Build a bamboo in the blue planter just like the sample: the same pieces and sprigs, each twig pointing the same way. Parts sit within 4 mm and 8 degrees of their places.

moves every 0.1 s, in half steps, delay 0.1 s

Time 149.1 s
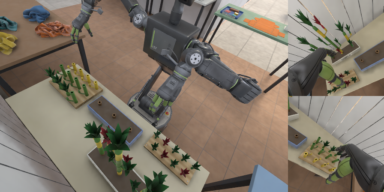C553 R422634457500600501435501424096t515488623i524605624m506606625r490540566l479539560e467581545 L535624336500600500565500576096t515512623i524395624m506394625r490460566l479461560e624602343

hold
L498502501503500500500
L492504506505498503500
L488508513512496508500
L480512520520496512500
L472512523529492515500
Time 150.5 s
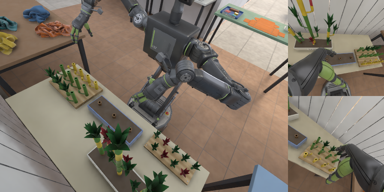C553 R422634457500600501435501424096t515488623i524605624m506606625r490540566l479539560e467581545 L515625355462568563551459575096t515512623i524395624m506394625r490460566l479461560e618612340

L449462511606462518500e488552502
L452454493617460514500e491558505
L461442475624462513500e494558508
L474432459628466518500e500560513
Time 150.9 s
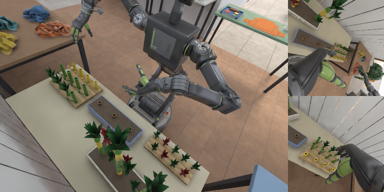C553 R422634457500600501435501424096t515488623i524605624m506606625r490540566l479539560e467581545 L501613360434494575543415531096t515512623i524395624m506394625r490460566l479461560e615624340

L490424445629468522500e504564517
L510422428627472526500e511564522
L530430412627476529500e515562527
L549450393628480531500e517564533
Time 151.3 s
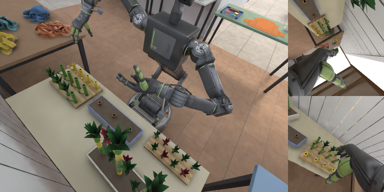C553 R422634457500600501435501424096t515488623i524605624m506606625r490540566l479539560e467582545 L498594345428433518556428459096t515512623i524395624m506394625r490460566l479461560e616637344

L566478379629482532500e521564537
L582502374629484535500
L596524375624484539500
L606544384617484540500
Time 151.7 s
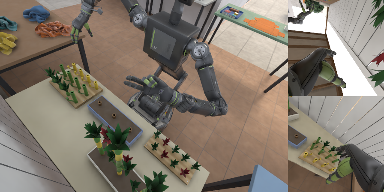C553 R422634457500600501435501424096t515488623i524605624m506606625r490540566l479539560e467581545 L513588316447441439573505431096t515512623i524395624m506394625r490460566l479461560e621649351

L614566396613484541500
L619584405607482540500
L622600413601482543500
L628616419598480545500e523540552
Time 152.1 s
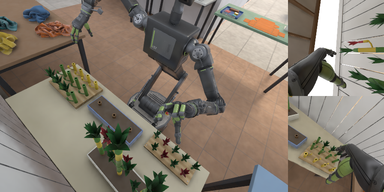C553 R422634457500600501435501424096t515488623i524605624m506606625r490540566l479539560e467581545 L538605290465500406566571475096t515512623i524395624m506394625r490460566l479461560e628659362

L631626432594478546500e521536553
L629624451588478546500e523528552
L627620471583476545500
L622614489576476546500
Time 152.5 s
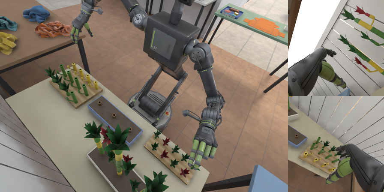C553 R422634457500600501435501424096t515488623i524605624m506606625r490540566l479539560e467581545 L563630277468548418540585535096t515512623i524395624m506394625r490460566l479461560e635665373

L613600504569476544500
L605588516562478542500
L596574524553478539500e525504542
L587564529548480535500e527500538
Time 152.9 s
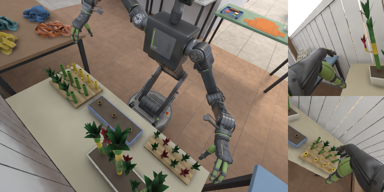C553 R423634457500600501435501424096t515488623i524605624m506606625r490540566l479539560e467581545 L592657278454574451499555584096t515512623i524395624m506394625r490460566l479461560e640669384

L575550531543482532500e523500533
L565540531536484530500e519500531
L556532529529484525500e516498528
L548524525525488521500e514496522
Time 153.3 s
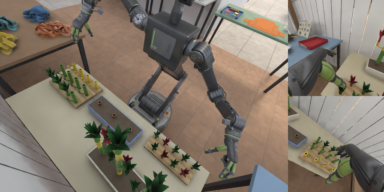C553 R423634457500600501435501424096t515488623i524605624m506606625r490540566l479539560e467582545 L607668284441574467478525594096t515512623i524395624m506394625r490460566l479461560e645669392

L536518522520490517500e513496518
L527514517515492511500
L519508513509496508500
L508504506504498505500
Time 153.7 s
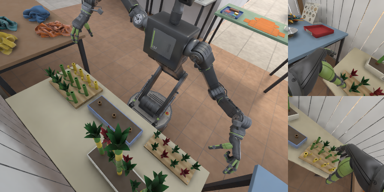C553 R423634457500600501435501424096t515488623i524605624m506606625r490540566l479539560e467582545 L617673291432569474466503594096t515512623i524395624m506394625r490460566l479461560e647669397

hold
hold
hold
L500502500
R499500498500498500500t500508501i500489501m500492500
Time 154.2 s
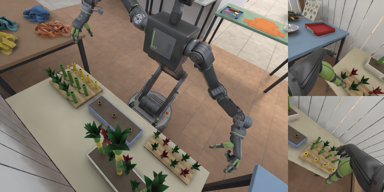C553 R423634457500600501435501424096t515488623i524605624m506606625r490540566l479539560e467582545 L618673292431568474466500594096t515512623i524395624m506394625r490460566l479461560e647669397

R497492490497490500500t500512501i500485501m500488500
R495488481496478498500t500513501i500487500m500488500 L502502499t500492501i500511501m500508500
R492502478493460498500t500512500i500489500m500488500 L506500500t500488501i500515501m500512500
R491516476490446498500t500513500i500488500m500488500 L508506504t500487501i500513500m500512500
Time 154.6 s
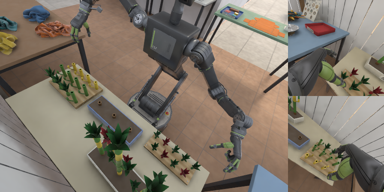C553 R422632454501600499445499417077t515500624i524590625m506594625r490540566l479539560e465584545 L619673292431568474466500594093t515508624i524401626m506398625r490460566l479461560e647669397

R491520476488438495500t500513500i500487500m500488500 L510524505t500488500i500511500m500512500
R491520476488436495500t500512500i500488500m500488500 L511542504t500487500i500512500m500512500
R491522476485434494500t500511500i500495500m500488500 L514548504t500487500i500513500m500512500
R492522475484434493500t500503500i500496500m500495500 L514548504t500488500i500512500m500512500
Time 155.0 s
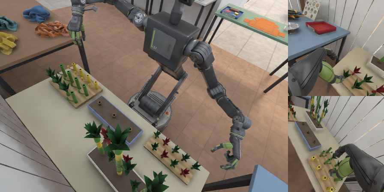C553 R420636450507599492482493402050t515514624i524577625m506581625r490540566l479539560e456599542 L621678292431568474466501594066t515494624i524415625m506412625r490460566l479461560e647670399

R491522474485436492500t500502500m500496500 L514548504t500489500i500512500m500512500
R488524471485436492500t500499500m500499500 L514548504t500490500i500505500m500512500
R487528466482436491500t500505499i500497499m500496499r500500498l500500498 L513548502t500492500i500505500m500505500
R485540458481438495500t500501500i500499500m500499500r500501500l500500499 L510548502t500497500m500505500
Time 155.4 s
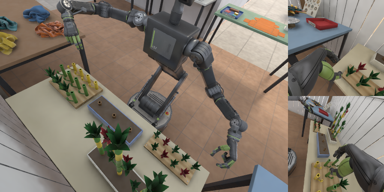C553 R419641443521597485536478409040t515518624i524573625m506574625r490540566l479539560e444618527 L624689294431568475466500594035t515479624i524429625m506429625r490460566l479461560e645672402

R482560442478450505500t500505500i500498500m500498500r500500499 L504550502t500501500i500501500m500501500
R479580431480464517500t500500501i500501500m500501500r500500501l500500501 L499548498t500497499i500503499m500504499r500500499l500500499
R479594434493478529500i500501500 L492548496t500499500i500501500m500501500r501500500
R482596445508482538500t500499500 L488546495t500495499i499503499m500502499r500500499
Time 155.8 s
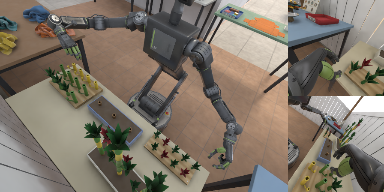C553 R415652431523595479564469429034t515522624i524571625m506572625r490540565l479539559e438632505 L625699294431568475466500594031t515477624i524432625m506431625r490460566l479461560e643675404

R485584460518468534500 L482544494t501492498i499504499m500503499r500500497l500500498
R487572472523456525500 L479538491t500500501i500499500m501500500r500500501l500500501
R488566476523458518500 L478532490t500502501l500500501
R489560481516468513500 L482524494r500500502
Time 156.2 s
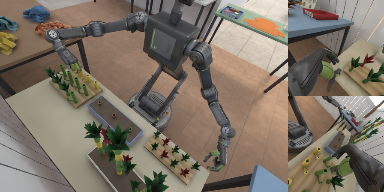C553 R410673422503600495586494449037t515521624i524572625m506573625r490540566l479539560e437635488 L620709292431568475466500594023t515472624i523434625m506433625r490460565l479461559e639677402

R491546489508484506500 L490512498
R493532495 Lt500501500
R497516497
hold
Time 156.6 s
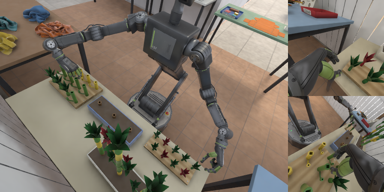C553 R408681419500600500591500458037t515521624i524572625m506573625r490540566l479539560e438635476 L618711291431568475466500594027t515474624i524432625m507432625r490460566l478461560e637678402

hold
hold
hold
R494520508
R488538513
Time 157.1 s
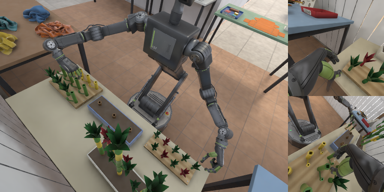C553 R408682419500600500591500458037t515521624i524572625m506573625r490540566l479539560e438635476 L618711291431568475465500594028t515475624i524432625m507432625r490460566l478461560e637678402

R489546512
R492546509t500505500i500496500m500496500
R495542507
R500534503t500505500i500496500m500496500
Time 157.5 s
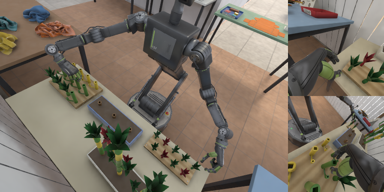C553 R406692422500600500591500458033t515523624i524571625m506571625r490540566l479539560e439638474 L618711291431568475465500594028t515475624i524432625m507432625r490460566l478461560e637678402

R500518500t500505500i500496500m500496500
R500506500t500504500i500496500m500496500
Rt500504500i500495500m500496500
Rt500504500i500495500m500496500
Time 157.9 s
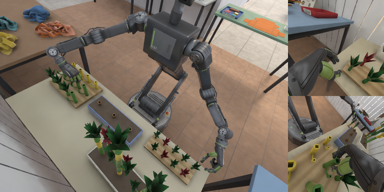C553 R406695422500600500591500458023t515528624i524566625m506567625r490540566l479539560e439639473 L618711291431568475465500594028t515475624i524432625m507432625r490460566l478461560e637678402

Rt500502500i500495500m500496500
Rt500499500i500501500m500496500
Rt500503499i499499499m501500500
Rt501509498i499497499m500499499r500500499l500500499
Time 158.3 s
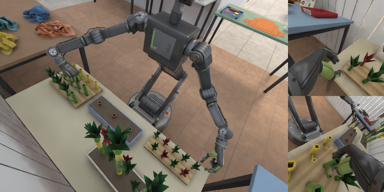C553 R406695422500600500591500458020t515528625i524563626m506562625r490540566l479539560e439639473 L618711291431568475466500594028t515475624i524432625m507432625r490460566l478461560e637678402

Rt501513497i499494499m500498499r500500497l501500497
R501498502t501510498i499495499
R500484500m500496499r500500497l501501497
R500470500i499494498m500496498r500500497l501501497
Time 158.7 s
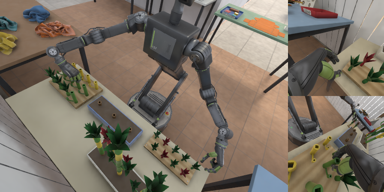C553 R406694422500600500591500458018t515531625i524564626m506564625r490540563l479539557e439639473 L618711291431568475465500594028t515475624i524432625m507432625r490460566l478461560e637678402

R500466500e492482512
R500472500r500500497l500500498
R500484500r500500497l500500498
R501496502t501510497l500500498
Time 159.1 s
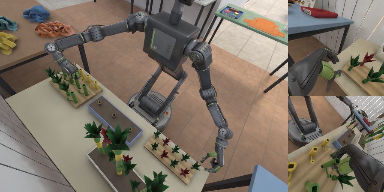C553 R406688422499600500591501458018t515530625i524563625m506563625r490540560l479540554e438636475 L618711291431568475466500594028t515475624i524432625m507432625r490460566l478461560e637678402

Rr500501498l500501498
Rr500501498
Rl500501499
Rt501510497r500501499l500501499
Rt501511497i499494498
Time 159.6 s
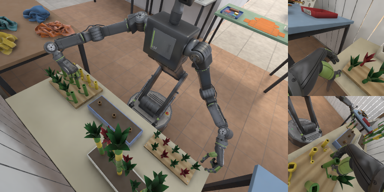C553 R406687422500600500591500458018t515531624i524563625m506563625r490541557l478541552e438636476 L618711291431568475465500594028t515475624i524432625m507432625r490460566l478461560e637678402

Rr499501499
R501490502m500495498r499501499
R503472503i499493498
R506444508r500502499
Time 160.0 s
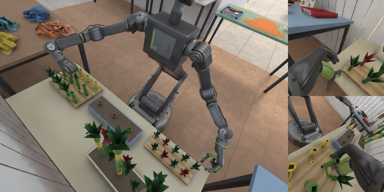C553 R406686422500600500591500458017t515531624i524563625m506563625r490542556l478542551e438636476 L618711291431568475465500594028t515475624i524432625m507432625r490460566l478461560e637678402

R509414514t501512497
R510398515499514498500
R512396514499536498500
R512402514500552497500
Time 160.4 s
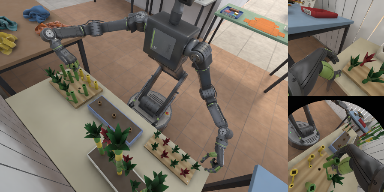C553 R408666424500600500587500451017t515531624i524563625m506563625r490543556l478542551e436631483 L618711291431568475466500594028t515475624i524432625m507432625r490460566l478461560e637678402

R513414510500562497500
R517422501500566497500e503480568
R525422495499566498500e503474563
R536434483499566498500
